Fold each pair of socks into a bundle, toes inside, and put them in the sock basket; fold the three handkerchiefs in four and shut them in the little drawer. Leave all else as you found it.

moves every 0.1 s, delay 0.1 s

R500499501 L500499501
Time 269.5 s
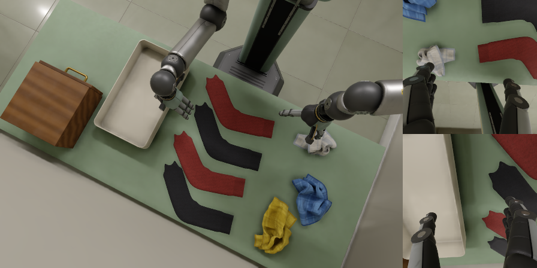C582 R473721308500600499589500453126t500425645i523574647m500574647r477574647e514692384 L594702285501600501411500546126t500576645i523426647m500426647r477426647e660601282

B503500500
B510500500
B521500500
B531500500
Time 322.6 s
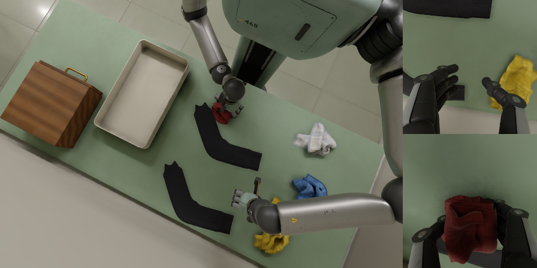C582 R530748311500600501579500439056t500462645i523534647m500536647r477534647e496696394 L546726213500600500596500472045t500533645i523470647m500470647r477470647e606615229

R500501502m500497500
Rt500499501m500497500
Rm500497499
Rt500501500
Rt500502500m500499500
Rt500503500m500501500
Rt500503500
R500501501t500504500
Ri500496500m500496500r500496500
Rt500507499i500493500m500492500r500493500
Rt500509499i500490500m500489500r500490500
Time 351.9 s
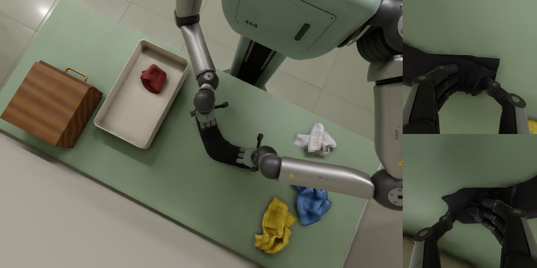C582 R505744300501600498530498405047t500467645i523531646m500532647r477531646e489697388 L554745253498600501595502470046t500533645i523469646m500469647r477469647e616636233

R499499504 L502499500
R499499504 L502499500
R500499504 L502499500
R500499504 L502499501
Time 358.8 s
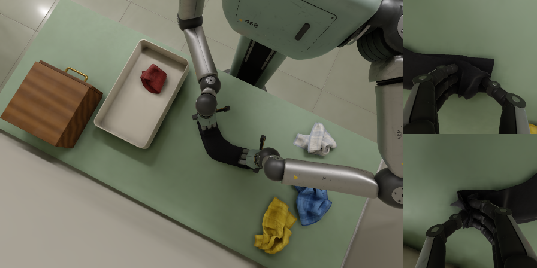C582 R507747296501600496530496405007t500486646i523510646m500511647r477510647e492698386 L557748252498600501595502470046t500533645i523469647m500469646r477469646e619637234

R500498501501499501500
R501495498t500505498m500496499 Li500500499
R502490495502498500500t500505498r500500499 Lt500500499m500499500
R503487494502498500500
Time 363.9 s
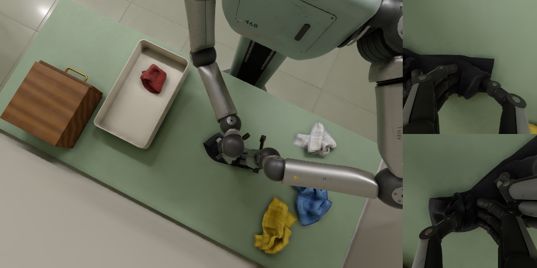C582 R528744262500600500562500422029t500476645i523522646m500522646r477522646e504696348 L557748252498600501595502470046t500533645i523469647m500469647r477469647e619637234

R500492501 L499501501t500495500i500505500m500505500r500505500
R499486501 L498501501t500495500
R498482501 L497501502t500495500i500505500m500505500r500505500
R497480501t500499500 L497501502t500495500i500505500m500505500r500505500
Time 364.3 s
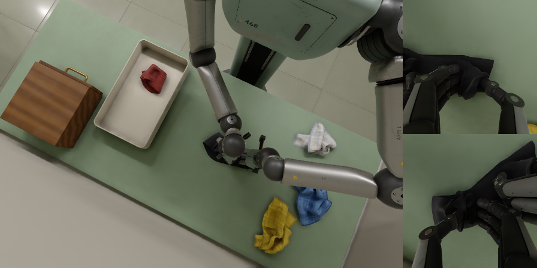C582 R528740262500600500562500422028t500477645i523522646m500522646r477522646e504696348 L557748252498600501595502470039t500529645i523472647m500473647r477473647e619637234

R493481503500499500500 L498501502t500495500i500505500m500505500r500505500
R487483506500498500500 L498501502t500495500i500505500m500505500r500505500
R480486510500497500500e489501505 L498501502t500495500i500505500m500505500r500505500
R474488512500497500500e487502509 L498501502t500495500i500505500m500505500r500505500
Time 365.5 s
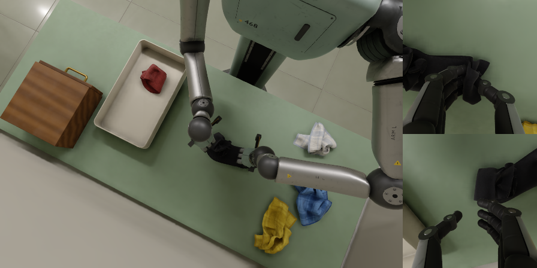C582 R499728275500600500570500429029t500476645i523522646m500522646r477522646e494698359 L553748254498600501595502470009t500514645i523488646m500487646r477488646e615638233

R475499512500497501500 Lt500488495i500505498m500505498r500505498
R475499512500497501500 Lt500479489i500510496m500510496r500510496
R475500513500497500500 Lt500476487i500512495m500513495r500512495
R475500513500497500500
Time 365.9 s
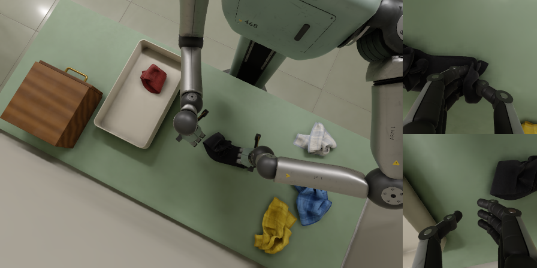C582 R488728280500600500574500433029t500476645i523522646m500522646r477522646e493699364 L553748254498600501595502470004t500509643i523493644m500488646r477494644e614638233

R476499512500498500500 Lt500484491i500505498m500511496r500504498
R479500511500498500500 Lt500485492i500503499m500511497r500503499
R483500510500498500500 Lr500502500
R488499507 Lt500486493m500510497
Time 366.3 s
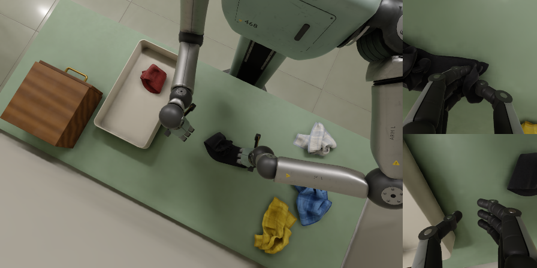C582 R478728285501600500576499436029t500476645i523522646m500522646r477522646e493699369 L553748254498600501595502470004t500509643i523494644m500487646r477496643e614638233

R494499504500499501500 Li500503499
hold
R500500501 Lt500487493r500502499
Lt500487494i500502499
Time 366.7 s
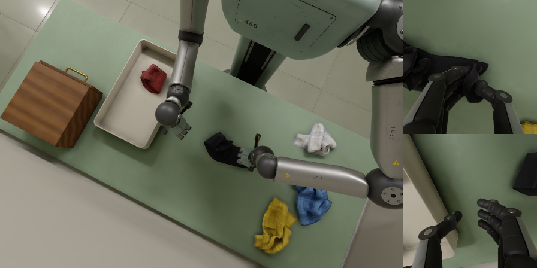C582 R476728286500600500577500436029t500476645i523522646m500522646r477522646e493699370 L553748254498600501595502470004t500509643i523494644m500487646r477496644e614638233

Rt500497500i500503500m500503500r500503500 L500500501t500488494m500509497r500501499
Rt500494500i500506500m500506500r500506500 L499497501
R499499502t500491500i500509500m500509500r500509500 L498493502i500502500m500509498
R497499504500499500500t500489500i500511500m500511500r500511500 L496488502499501499500
R497499505499499500500t500488500i500511500m500511500r500512500 L495485503e491489496
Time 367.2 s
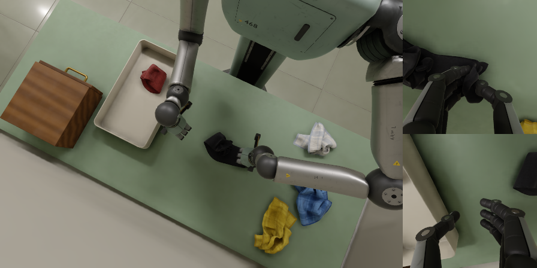C582 R475728286500600500577500437042t500470645i523529646m500529646r477529646e493699370 L552746254499600500595502470004t500508643i523493645m500487646r477495644e614638233

R497499504499499500500t500487500i500512500m500512500r500512500 L494484504500501499500t500490495r500501500e490491497
R497499504t500487500i500512500m500512500r500512500 L493484503500501499500t500490496m500509497e490491497
R497500505499499501500t500487500i500512500m500512500r500512500 L491486504500502499500t500491496i500502499e489492497
R496500505t500487500i500512500m500512500r500512500 L490486504500504499500e488494498
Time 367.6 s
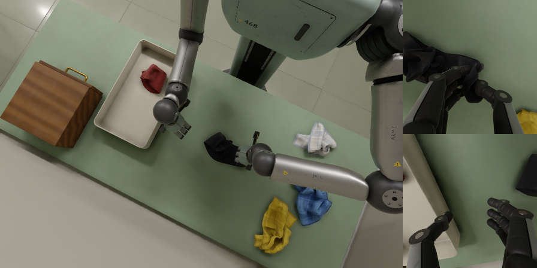C582 R474728288500600499578500438070t500456645i523543647m500543647r477543647e494699371 L549739255500600500595500468004t500508644i523494645m500486647r477495644e610634232

R496499505499499500500t500487500i500511500m500512500r500512500 L488486506500504500500t500492496i500501499m500508497r500501500
R497499504t500488500i500511500m500511500r500511500 L487486506500504500500t500493497i500501500m500508498
R497499504500499501500t500487500i500511500m500511500r500511500 L486488507500504500500
R497499505500499501500t500488500i500512500m500511500r500511500 L485489507500503500500t500494497i500501500m500507498r500501500
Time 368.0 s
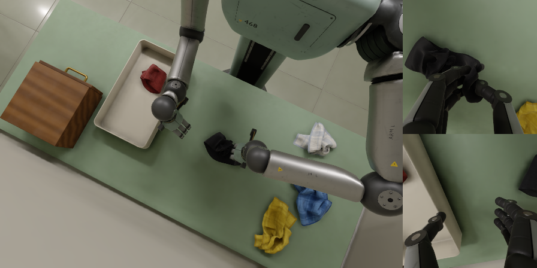C582 R472728290499600498579499439098t500442645i523557647m500557647r477557647e494699373 L544733257500600500593500462004t500509644i523493645m500486647r477495645e605631231

R497499505499499500500t500488500i500511500m500511500r500511500 L485491507500503500500
R497499504499499500500i500508500m500508500r500508500 L485493508499504500500t500495498r500500501
R497500504t500495500 L486497508499505500500i500500499
R497500505499499501500i500501500 L486499509500505500500t500496498i500499500m500506498r500499500
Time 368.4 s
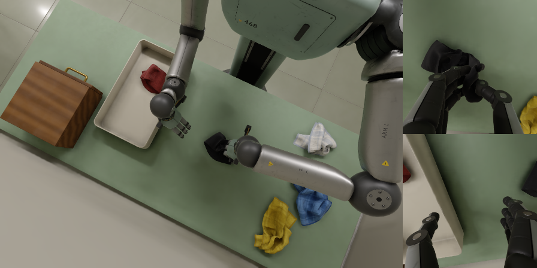C582 R471728291499600497580499440123t500429645i523570647m500570647r477570647e494699375 L537730260500600499590500457005t500509644i523493645m500487647r477494646e598630231

R497499505 L486501510500505500500e482499502
R497499505499499500500e498499502 L485502511500506500500t500497499e478494502
R497499504 L485502511500506500500t500496499e477492503
R497499504500499500500 L486503511500506500500t500495498i500501500e479496504
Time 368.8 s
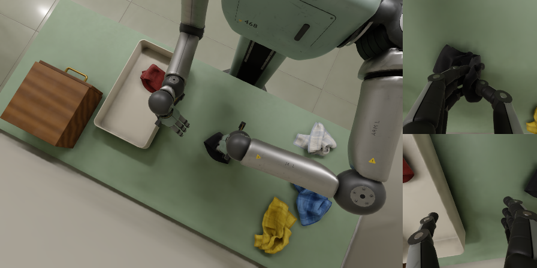C582 R469728293498600496581499441125t500428645i523570647m500571647r477571647e494699377 L530731264500600500586500449005t500509644i523492645m500487647r477493645e589629232

R497499505500498501500 L487504511500506500500r500501500e482502505
R497499505 L488504511500505500500e484503505
R498499504499499500500 L488505511500506501500t500496498
R498500504499499500500 L489507510500506501500r500499500
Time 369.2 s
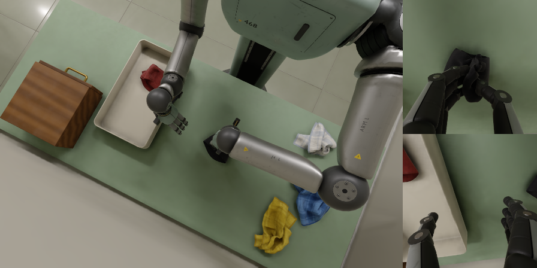C582 R467728295498600496582499443125t500428645i523570647m500571647r477571647e494699379 L524733269500600500582500442005t500509644i523492646m500487647r477494646e581629235

R497499504499499501500 L490508510500506500500t500497499
R497499504 L490509511500506500500m500505498
R497499504 L491510510500505500500
R498499504499499500500 L493510509500504500500r500501500
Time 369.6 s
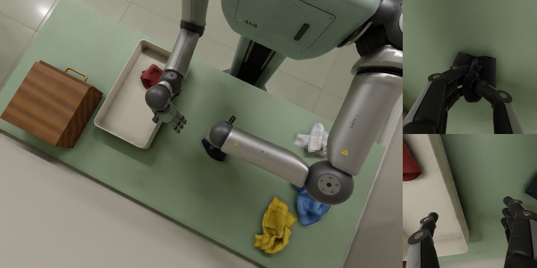C582 R466728296497600495583499444125t500428645i523570647m500571647r477571647e495699380 L519737273500600500576500435005t500510644i523492646m500487647r477492646e574631237

R499500503 L495508507500504500500
R500500503 L498506505500503500500
L499503503
hold
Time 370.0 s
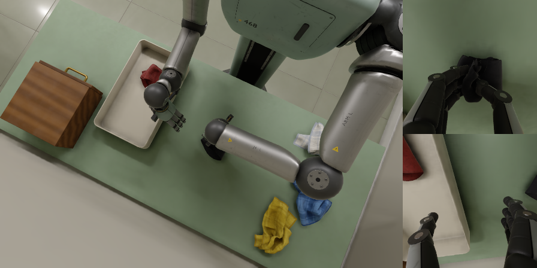C582 R465728297497600494583499445125t500428645i523570647m500571647r477571647e497699381 L517741275501600500573500431005t500510644i523492646m500487647r477493646e571634240

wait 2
Lt500497499i500500501
hold
R501499500
Li500501499m500505499
Lt500498499r500499500
Li500500499
Lm500504498
hold
Lm500505498r500501500
L501500501t500501500i500498500m500502499r500498500
L500500502t500508501i500492501m500496500r500491501
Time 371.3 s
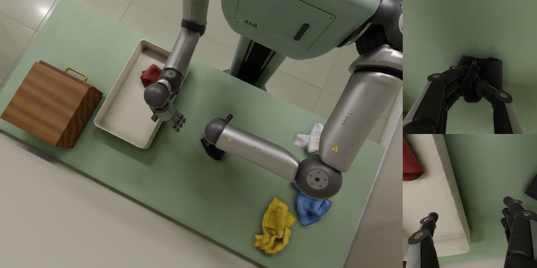C582 R465728297497600494583499445125t500428645i523570647m500571647r477571647e496699381 L517741276500600500573500431006t500510644i523490646m500487647r477492646e570634240

L499501503t500515501i500486501m500490500r500485501
L498501503t500515500i500487500m500489499r500486500
L498500502t500514500i500491500
L498500502t500511499
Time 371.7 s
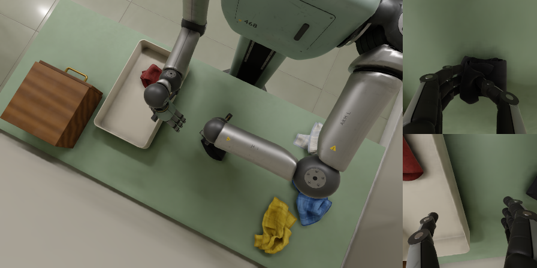C582 R465728297497600494583499445125t500428645i523570647m500571647r477571647e496699381 L516741277500600500573500431027t500523645i523478647m500478647r477478647e569635240

L499501503r500498500
L499501503
L499500502
L499500502
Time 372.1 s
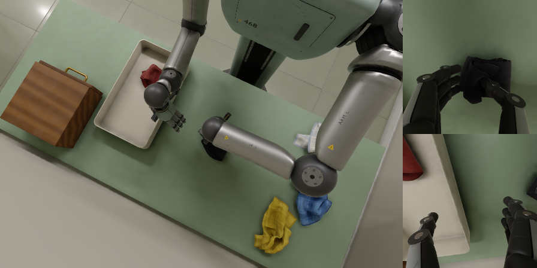C582 R465728297497600494583499445125t500428645i523570647m500571647r477571647e496699381 L515742277500600500573500431038t500531644i523475647m500475646r477475646e568635241

L499500503t500500501
L499500503t500499501
L498500504t500498501
L496500505t500497500
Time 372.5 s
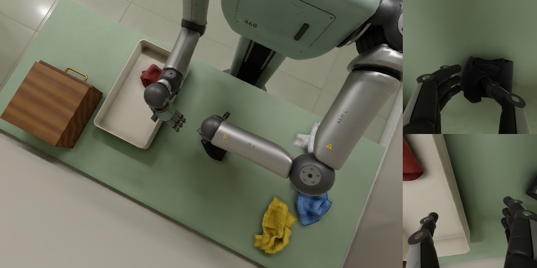C582 R465728297497600494583499445125t500428645i523570647m500571647r477571647e496699381 L514742278500600500573500431038t500531645i523475647m500475646r477475646e567636242

L496500505t500497500
L496500505t500497500
L496499505t500497500
L496499505t500497500
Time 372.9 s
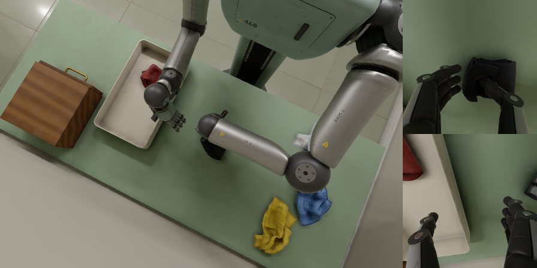C582 R465728297497600494583499445125t500428645i523570647m500571647r477571647e496699381 L512742280501600500573500431036t500528645i523475647m500475646r477475646e565636243

L497499504
Lt500498500
hold
L501500501
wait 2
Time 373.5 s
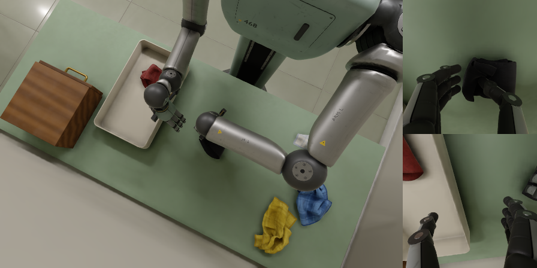C582 R465728297497600494583499445125t500428645i523570647m500571647r477571647e496699381 L511742281501600500573500431033t500526645i523475647m500475646r477475646e564637244

Lt500501500
hold
L501497500
L500491501
L499484502
L500478503e498486497
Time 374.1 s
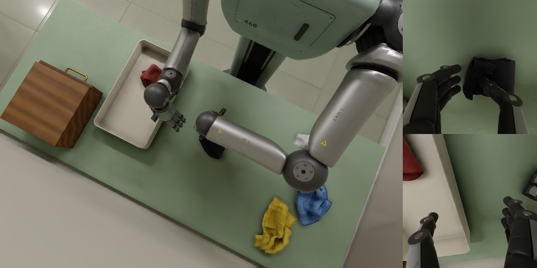C582 R465728297497600494583499445125t500428645i523570647m500571647r477571647e496699381 L510739282500600500573500431034t500526645i523475647m500475646r477475646e564636244

L502475501e500482495
L507477499500498500500e503478493
L515481495500497500500e507475491
L524483490500496500500e518480487
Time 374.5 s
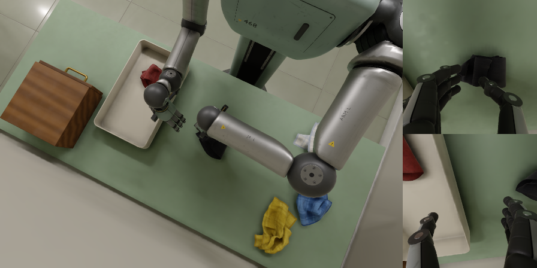C582 R465728297497600494583499445125t500428645i523570647m500571647r477571647e496699381 L512730282500600500574500433034t500526645i523475647m500475646r477475646e564628242

L531485487500496500500e529487484
R502498500 L536488484500496500500e535491484
L537491484500497500500e537490485
L536493485500497500500e538492487
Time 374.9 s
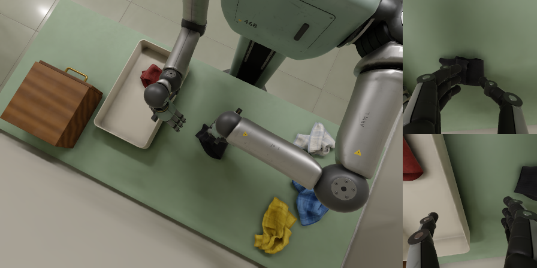C582 R465728297497600494583499445125t500428645i523570647m500571647r477571647e496699381 L526724275500600500578500437034t500526645i523475647m500475646r477475646e575621235

L533494486500496500500
L532496487500496499500
L530497487500497499500
L530497487500497500500
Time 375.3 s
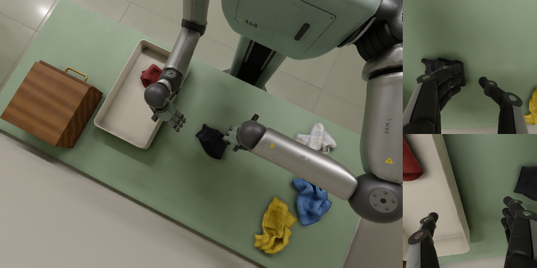C582 R465728297497600494583499445125t500428645i523570647m500571647r477571647e496698381 L540722269500600500581500441034t500526645i523475647m500475646r477475646e591619231

L531497487500496500500
L531497488500496500500
L532497488500497500500e537493501
L532498488500497500500
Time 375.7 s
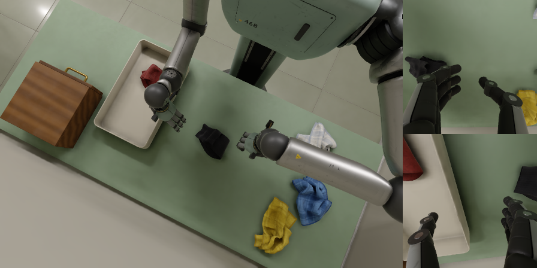C582 R466728297497600494583499445125t500428645i523570647m500571647r477571647e496698381 L553721263500600500584500446034t500526645i523475647m500475646r477475646e608617229

L531498487499497500500
L532498487499497499500
L532499487500496499500
L530499489500496500500
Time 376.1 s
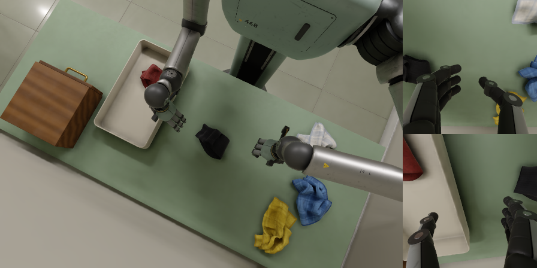C582 R466728297497600494583499445125t500428645i523570647m500571647r477571647e496698381 L567720257500600500587500450034t500526645i523475647m500475646r477475646e625615231

L526499490500497500500
L522499492
L515499495500499500500
L507499498
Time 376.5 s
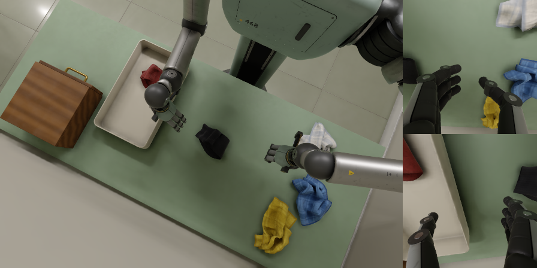C582 R466728297497600494583499445125t500428645i523570647m500571647r477571647e496698381 L578720253500600500588500453034t500526645i523475647m500475646r477475646e640615236

hold
L500499500
hold
R501500501t500497500i500503500m500502500r500502500
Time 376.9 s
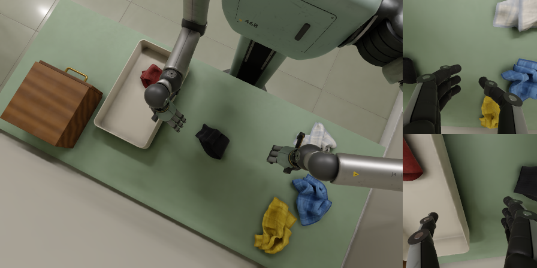C582 R466728297497600494583499445125t500428645i523570647m500571647r477571647e496698381 L579720252500600500589500453034t500526645i523475647m500475646r477475646e643614237

R505499499i500504500m500503500r500503500
R510499496501500500500t500497500
R516499494
R520500492501501499500
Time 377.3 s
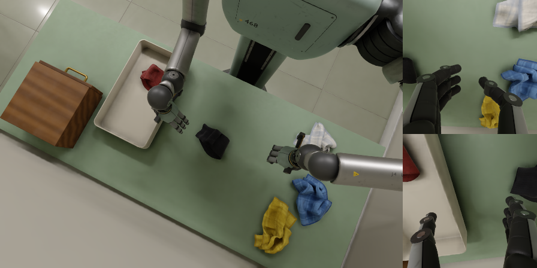C582 R469727295497600495583499445126t500424645i523575647m500574647r477574647e496698380 L579720252500600500589500454034t500526645i523475647m500475646r477475646e643614237

R522500491501501499500
R524500490501501499500
R525499490501501499500
R525499490501500499500
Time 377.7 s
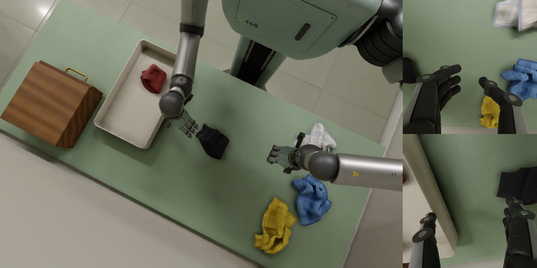C582 R479728291498600496582500443126t500424645i523575647m500574647r477574647e494699378 L579720252500600500589500454034t500526645i523475647m500475646r477475646e643614237

R525500490501500499500
R524500490502501499500
R524500490
R524500490501501499500
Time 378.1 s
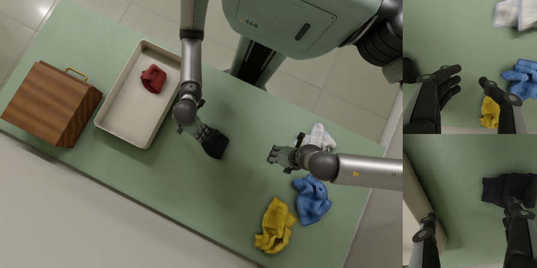C582 R490728286499600499582500442126t500424645i523574647m500574647r477574647e494699373 L579720252500600500589500454034t500526645i523475647m500475646r477475646e643614237

R525500490
R526501489500501499500
R527503489
R529504489500501499500
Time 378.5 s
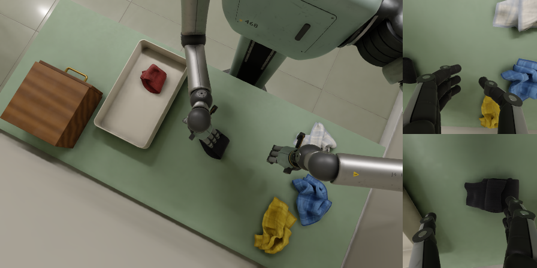C582 R501729280500600500581500441126t500424645i523574647m500574647r477574647e495699367 L579720252500600500589500454034t500526645i523475647m500475646r477475646e643614237

R528506489500502500500
R526507489
R520509492
R514511495499501499500 L499499502
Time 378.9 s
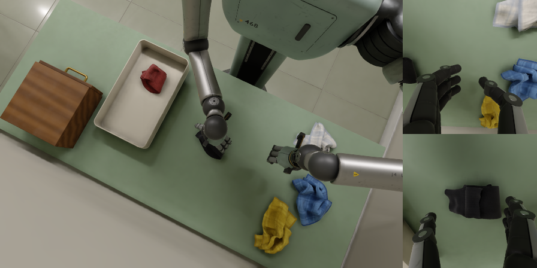C582 R513732275499600500580501440126t500424645i523574647m500574647r477574647e497699361 L579720252500600500589500454034t500526645i523475647m500475646r477475646e643614237

R507515498
R503518500
R501522501
R501523501
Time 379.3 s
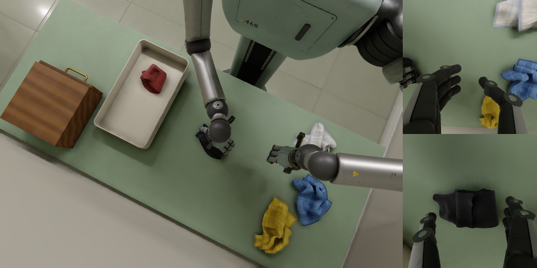C582 R516739274500600500579500439126t500424645i523574647m500574647r477574647e499699361 L579720252500600500589500454034t500526645i523475647m500475646r477475646e642614237

R500520501
R500515501
R500508501
hold
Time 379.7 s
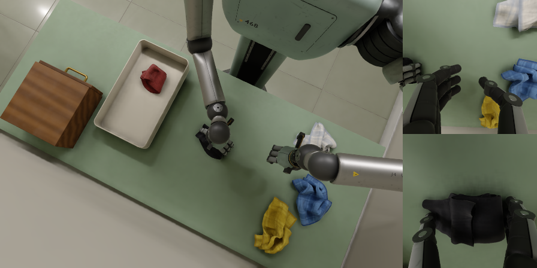C582 R517748274500600500579500439126t500424645i523574647m500574647r477574647e501699362 L579720252500600500589500454034t500526645i523475647m500475646r477475646e642614237

hold
Rt500501500
hold
R499500502
R498500502
hold
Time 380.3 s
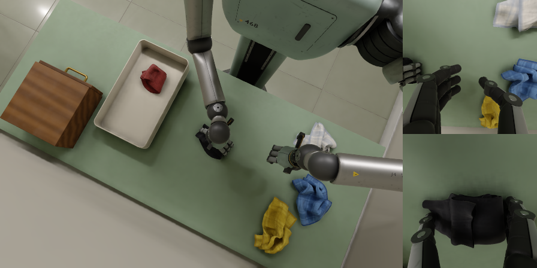C582 R517748274500600500579500439126t500424645i523574647m500574647r477574647e501699362 L579720252500600500589500454034t500526645i523475647m500475646r477475646e642614237

hold
Rt500501500i500499500
R500500501t500504500i500496500m500496500r500496500
R501500500t500507500i500492500m500493500r500493500
Rt500510500i500491499m500491499r500490499
R501500500t500512500i500490499m500490499r500490499
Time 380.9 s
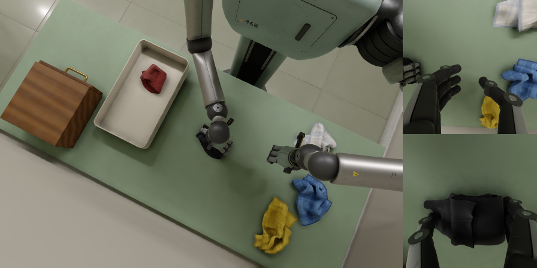C582 R517748274500600500579500439122t500428645i523568647m500568647r477568647e501699362 L579720252500600500589500454034t500526645i523475647m500475646r477475646e642614237

Rt500510500i500490499m500490499r500490499
R501500500t500509500i500490500m500490500r500490500
Rt500507500i500490500m500489500r500490500
R501500500t500507500i500489500m500489500r500489500
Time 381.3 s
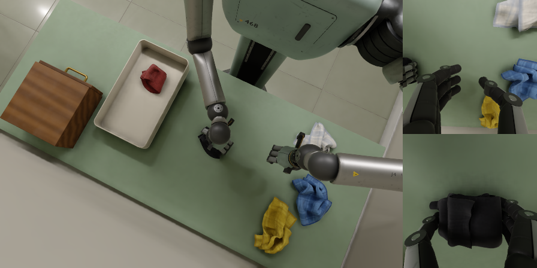C582 R517748273500600500579500439099t500439645i523555646m500555646r477555646e501699362 L579720252500600500589500454034t500526645i523475647m500475646r477475646e642614237

Rt500508500i500488500m500488500r500488500
Rt500509500i500488500m500489500r500488500
R501500501t500510500i500488500m500488500r500488500
R501500500t500510500i500488500m500488500r500488500
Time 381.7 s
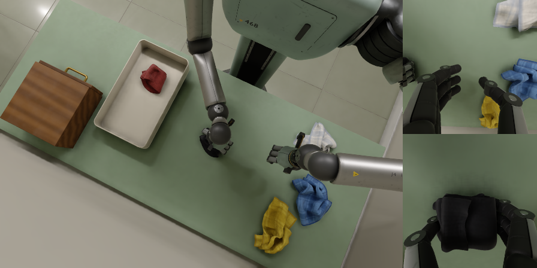C582 R517748273500600500579500439078t500446645i523542646m500542646r477542646e501699361 L579720252500600500589500454034t500526645i523475647m500475646r477475646e642614237

R501500500t500511500i500488500m500488500r500488500
Rt500511500i500488500m500488500r500488500
R501500500t500511500i500488500m500488500r500488500
Rt500511500i500488500m500488500r500488500
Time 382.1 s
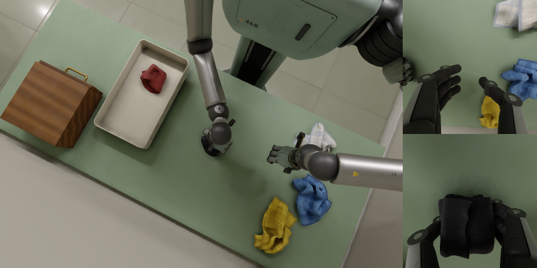C582 R518748273500600500579500439054t500456645i523528647m500528646r477528646e501699361 L579720252500600500589500454034t500526645i523475647m500475646r477475646e642614237

Rt500512500i500495500m500495500r500495500
Rt500512500i500495500m500495500r500495500
Rt500512500m500496500r500496500
Rt500512500i500497500
